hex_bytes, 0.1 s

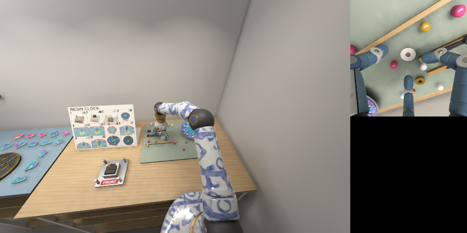R -96 661 586, -2 100 4, -59 -4 80, 59, tips 0 -47 146, 28 16 134, -29 17 136. Base. Camera 706, 0 64 77, 100 0 0

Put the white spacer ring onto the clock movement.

7FE80C80881B80C7C5AAF8008307C87E47E97F77DE80E7F2800800800
